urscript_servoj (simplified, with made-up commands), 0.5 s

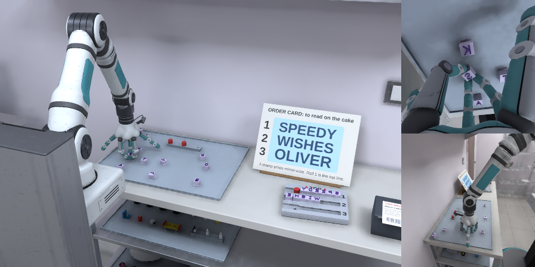R joints -14 39 107 0 34 169, 557 123 22, 0 0 -100, -91 -42 0, 20, tips 0 -19 146, 113 -37 129, 10 15 146, -10 14 147, -112 -36 129. Torso joints 750. Base. Camera -716 -707 860, 83 34 -45, 37 -93 -2
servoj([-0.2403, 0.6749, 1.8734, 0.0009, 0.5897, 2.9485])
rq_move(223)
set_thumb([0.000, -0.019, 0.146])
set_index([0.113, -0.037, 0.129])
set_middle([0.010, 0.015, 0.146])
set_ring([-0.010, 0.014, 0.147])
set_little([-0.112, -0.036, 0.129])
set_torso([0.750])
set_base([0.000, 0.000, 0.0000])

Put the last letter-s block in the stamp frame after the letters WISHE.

servoj([-0.2388, 0.6575, 1.8779, 0.0008, 0.6025, 2.9471])
rq_move(249)
set_thumb([0.000, -0.009, 0.141])
set_index([0.101, -0.033, 0.139])
set_middle([0.006, 0.009, 0.142])
set_ring([-0.006, 0.007, 0.142])
set_little([-0.102, -0.033, 0.138])
set_base([0.000, 0.000, 0.0002])
